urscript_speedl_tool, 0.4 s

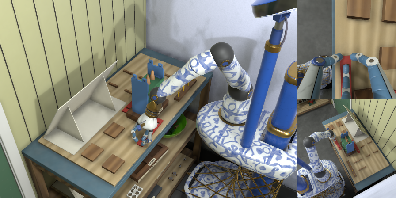R -31 1245 1108, -30 93 -19, -50 2 87, 27, tips 0 -20 146, 17 10 147, -22 11 149. Base. Camera 1290, 0 67 75, 100 0 0

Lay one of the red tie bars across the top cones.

speedl(in_tool([0.007, -0.001, -0.019, 0.00, 0.00, 0.00]), a=5)
rq_move(212)
set_thumb([0.000, 0.000, 0.000])
set_index([0.000, 0.000, 0.000])
set_middle([0.013, -0.002, -0.007])
set_base([0.000, 0.000, 0.000])
